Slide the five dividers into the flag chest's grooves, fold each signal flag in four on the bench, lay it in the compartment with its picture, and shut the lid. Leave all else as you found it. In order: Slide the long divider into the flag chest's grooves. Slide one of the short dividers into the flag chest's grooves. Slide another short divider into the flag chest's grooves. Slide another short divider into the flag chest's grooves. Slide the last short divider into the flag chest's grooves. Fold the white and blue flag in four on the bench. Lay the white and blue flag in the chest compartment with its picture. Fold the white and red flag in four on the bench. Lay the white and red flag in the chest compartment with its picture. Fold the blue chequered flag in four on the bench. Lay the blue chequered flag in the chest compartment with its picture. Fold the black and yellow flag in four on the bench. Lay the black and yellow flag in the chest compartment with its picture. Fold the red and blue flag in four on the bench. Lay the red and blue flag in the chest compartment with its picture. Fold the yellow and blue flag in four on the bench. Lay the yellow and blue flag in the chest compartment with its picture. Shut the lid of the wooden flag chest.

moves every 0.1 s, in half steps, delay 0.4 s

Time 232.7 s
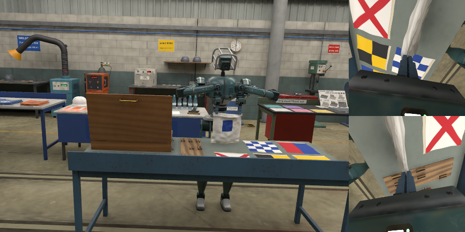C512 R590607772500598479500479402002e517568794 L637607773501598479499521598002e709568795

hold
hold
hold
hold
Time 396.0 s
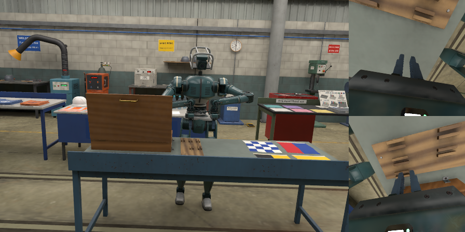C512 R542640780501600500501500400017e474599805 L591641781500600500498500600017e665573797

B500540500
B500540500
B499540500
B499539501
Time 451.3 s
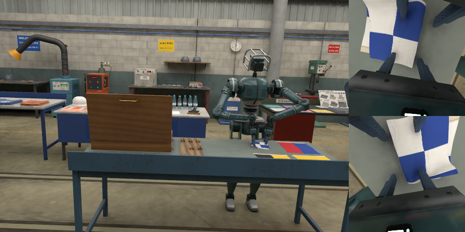C512 R677672793512599491484493402058e598614818 L701673790485599495516507598057e777585797

hold
L500502500
hold
hold
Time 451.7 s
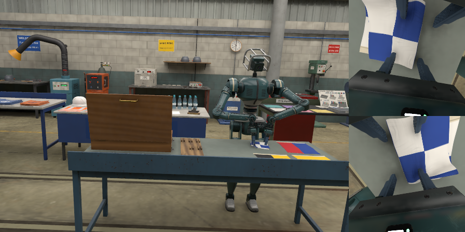C512 R677673793512599491484493402058e598614818 L701673790485599495516507598057e776586797

hold
hold
R500502500 L500502500
R500504500
L500504500
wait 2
R500502496500500500487 L500504496500500500488
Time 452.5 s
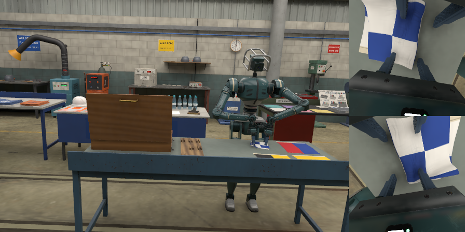C512 R677673793512599491484493402058e598614818 L701674790485599495516507598057e776586798

R500502491 L498504490
R499502488 L497504488
hold
R499500497 L499502497
hold
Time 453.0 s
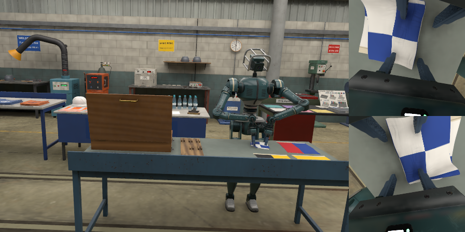C512 R677673793512599491484493402057e598614818 L701674789485599496516507599058e776586797

hold
hold
hold
R500502496501500498487 L500504496500500500490
R498502490 L498504490500500500490
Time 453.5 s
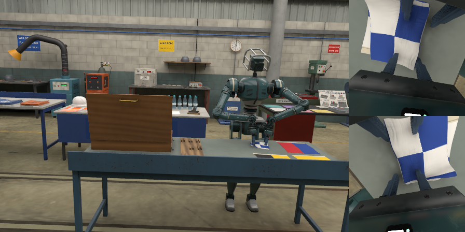C512 R677673792512599491484493402045e598614818 L701674788485599495516507598045e776586797

R496500489 L498504490501500498490
R498502495
L499504497500500500490
L500504500
L501504503502500501509
hold
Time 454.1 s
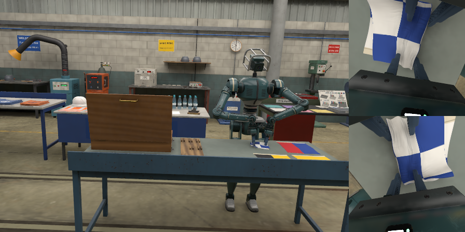C512 R677673790513599491484493402032e598614818 L700674786485599495516507598032e775586797

hold
hold
R501502498500500500490 L500504500500500500490
R499502493500500500490 L499504493500500500490
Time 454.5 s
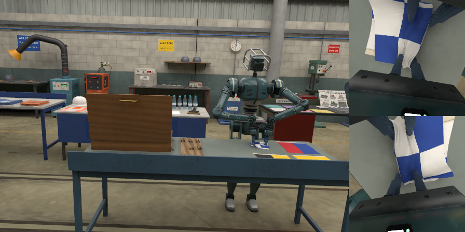C512 R677673790513599491484493402032e598614818 L700674786485599495516508598025e775586797

R497502488500500500490 L498504490503500499490
R498504490500500500495 L497504492
hold
L501504498500500500500
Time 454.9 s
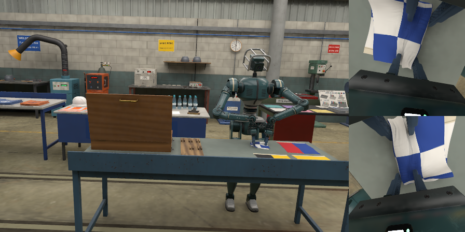C512 R677673790513599491484493402031e598614818 L700674786485599495516508598027e775586797

hold
hold
hold
R498504495500500500491 L500504496500500500492
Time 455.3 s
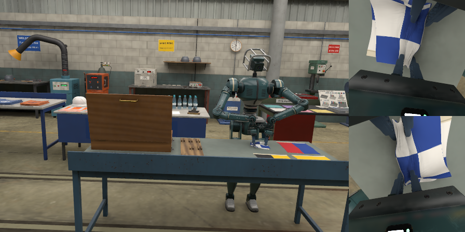C512 R677673789513599491484493402019e598613817 L700674785485599495516507598017e774586797

R498504490500500500491 L498504490500500500492
R496504489501502503493 L498504490500500500493
R496504494501502503494 L500504496500500500494
R497504496500500500495 L501504498
R496506500
hold
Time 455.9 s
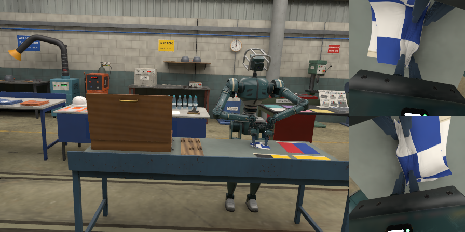C512 R676673788513599491484493402012e598613817 L700674784485599495516507598012e774586796

L503504499501500498490
hold
R495508502501500503490
hold
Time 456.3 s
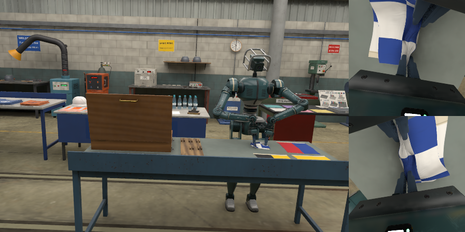C512 R677672787514599490484492402006e598613816 L699674783485599495516507598005e774586796

hold
R495500502 L503494499
R494488499 L504480497
R495472497 L503462495498500499500
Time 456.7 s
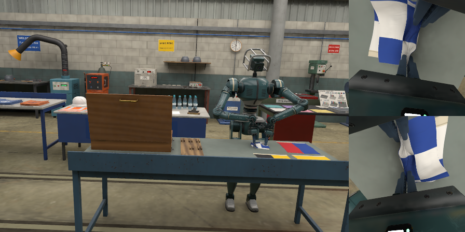C512 R677672787514598490484492402004e598613816 L699674783485599495516507598005e774586796

R496456494501500503500 L502448492
R497440488500498504500 L502434487497498501500
R498430481498494504500 L501424485496494500500
R499426475496490503500 L501420480496490500500
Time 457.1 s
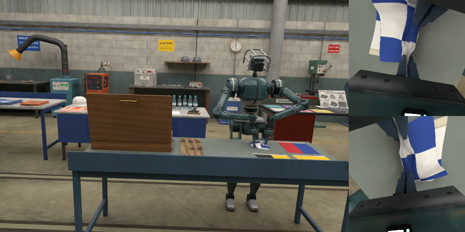C512 R676670786513599490484492402004e598613816 L699671783485599495516507598005e774584796

R497426470495490502500 L501420480496490500500e508452493
R497424470494488504500 L501418480493488501500
R497422479492490503500 L500420487491490500500
R499422493488494501500 L501420498489494499500
